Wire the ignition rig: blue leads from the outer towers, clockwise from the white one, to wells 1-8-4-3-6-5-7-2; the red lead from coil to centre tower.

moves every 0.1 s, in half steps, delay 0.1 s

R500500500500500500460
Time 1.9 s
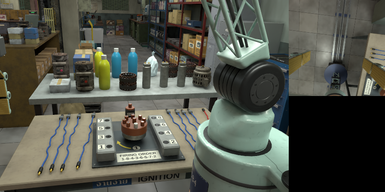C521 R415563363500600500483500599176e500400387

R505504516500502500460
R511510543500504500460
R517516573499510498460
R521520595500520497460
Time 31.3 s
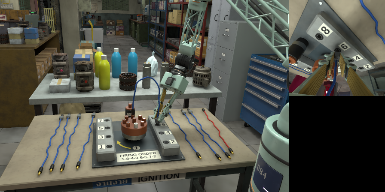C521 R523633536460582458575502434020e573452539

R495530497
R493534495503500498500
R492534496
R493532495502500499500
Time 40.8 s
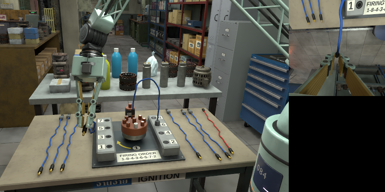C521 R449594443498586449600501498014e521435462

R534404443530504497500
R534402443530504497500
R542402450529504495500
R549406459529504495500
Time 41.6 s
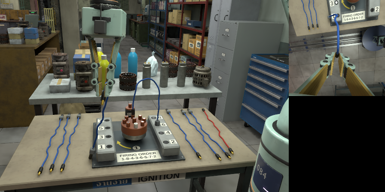C521 R471557429497599489600502491014e561399429

R592478565534506491500
R584494579535506490500
R568518589537506489500
R550540596538506490500
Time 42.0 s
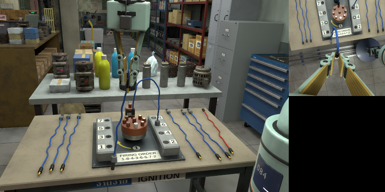C521 R490553442499599510599502487014e578391425

R525560597538506490500
R510570597537506492500
R500576594538506493500
R497578594538506493500
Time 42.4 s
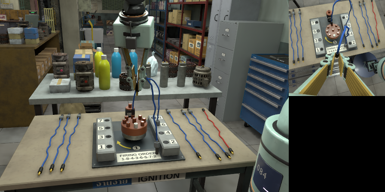C521 R495565462506594532599500483014e569395426

R497574594535504496500
R498570598532502495500
R502566603523502497500
R503562604517500499500
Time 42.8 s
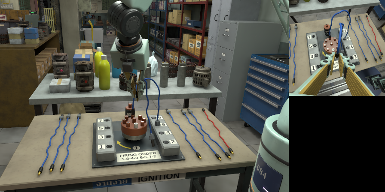C521 R494580482511586551598499480014e548406430

R507558606510500500500
R506556605
R506560602
R508568601
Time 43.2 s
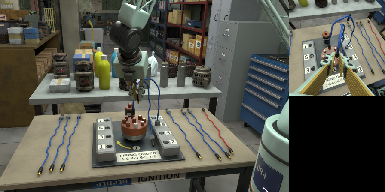C521 R495592503512583554598500479014e537415442

R508574588
R508578572
R507572551
R506560533
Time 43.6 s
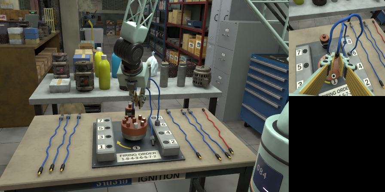C521 R496607520512583555598500479014e528426457

R504538518
hold
R501504502
hold
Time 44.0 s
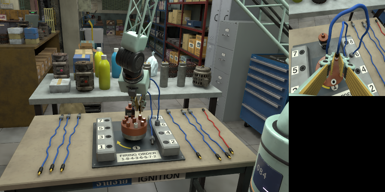C521 R497613523511582555598500479014e523432462

hold
hold
R500508500
R500516500
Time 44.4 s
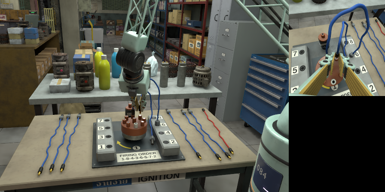C521 R497614523511582555598500479014e523432462

R500520500
R500518500
R500520500501500502500
R500520500
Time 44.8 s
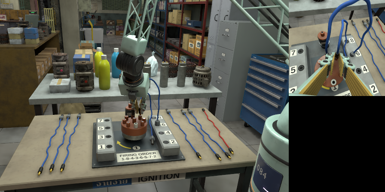C521 R497618523511582556598500479014e521435463

R501522502498500501500
R501522504496500501500
R501528507493500501500
R501530507493500501500
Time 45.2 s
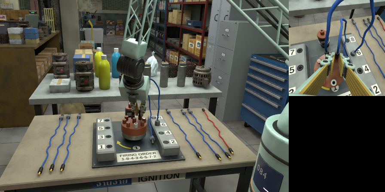C521 R497620523511582556598501479014e519437464

R501530507
R501528507
R501514504496498501500
R501502502499500498500
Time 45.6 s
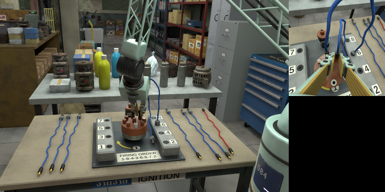C521 R497620523511582556598501479014e519438464

R500498500
hold
R501498502
R501498502501498502500
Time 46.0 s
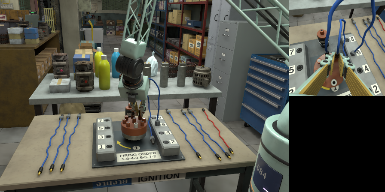C521 R497620523511582555598501479014e519438464

hold
hold
R500496500
R499492498504498502500
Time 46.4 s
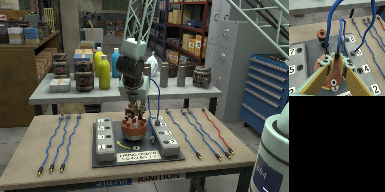C521 R497620523511583555598501479014e519437464

R499486498
R498482497503502498500
R498478497
R499480496
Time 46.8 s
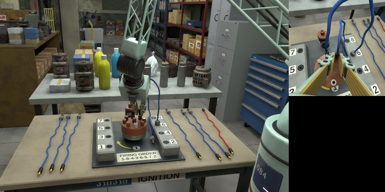C521 R497619523511582556598501479014e520437463

R499486498
R501494502498498501500
R502496503
R502492503497500500500
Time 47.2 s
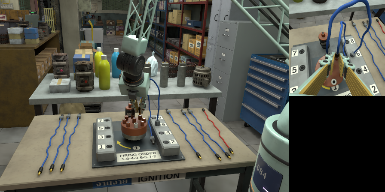C521 R497616523510582557598502480014e521434462

R500488500
R500486500
R500488500
hold
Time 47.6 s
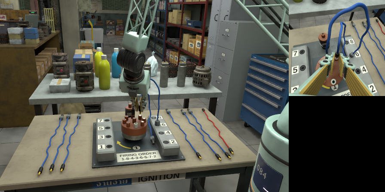C521 R497613523510582556598501480014e523432462

hold
hold
R496480482
R493458462
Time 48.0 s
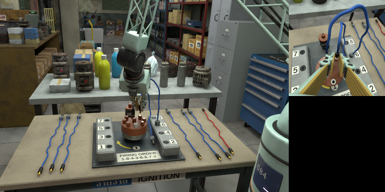C521 R497613523511582556598501480014e524432462

R492434438
R492426428
R497420421499500498500
R500418419494500499500
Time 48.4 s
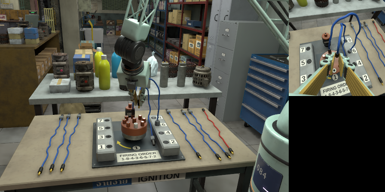C521 R495599510509582556598502481014e530423451

R507420418487498500500
R514422418482494499500
R521424417478492502500
R524426417474492503500
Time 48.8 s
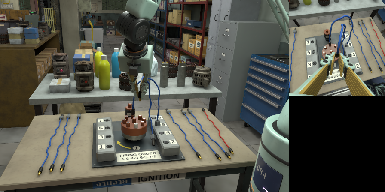C521 R497582493506586550599502484014e546408439

R527424421473492501500
R527422421472492499500
R525418425473492498500
R523414429474492500500
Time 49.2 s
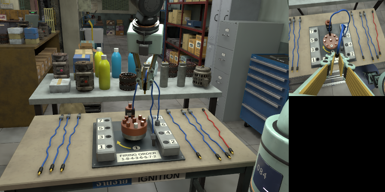C521 R503566476502593536600502491014e569395432

R521410433473492498500
R521408436473492498500
R520406438473492498500
R518408442476492499500
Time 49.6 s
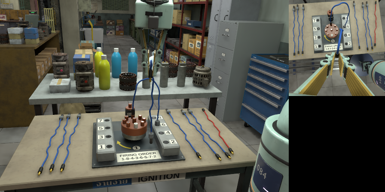C521 R508548462499598520600501497014e592387428

R516418449480494498500
R512440463488496497500
R506466478
hold
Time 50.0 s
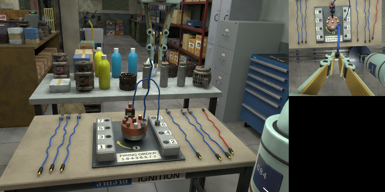C521 R511532452499600509600501501014e608383425

hold
hold
hold
hold
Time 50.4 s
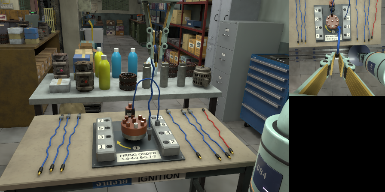C521 R511532452500600508600500501014e608383425

hold
hold
hold
hold
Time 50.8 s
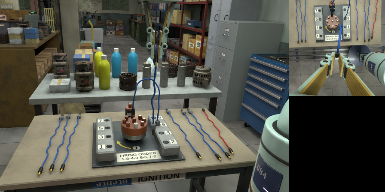C521 R511532452500600508600500501014e608383425

hold
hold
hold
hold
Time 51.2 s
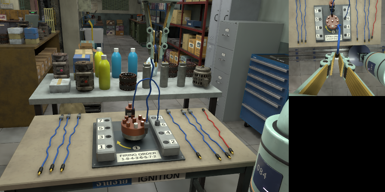C521 R511532452500600508600500501014e608383425

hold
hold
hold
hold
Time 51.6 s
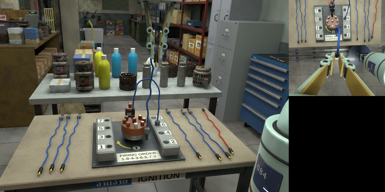C521 R511532452500600508600500501014e608383425

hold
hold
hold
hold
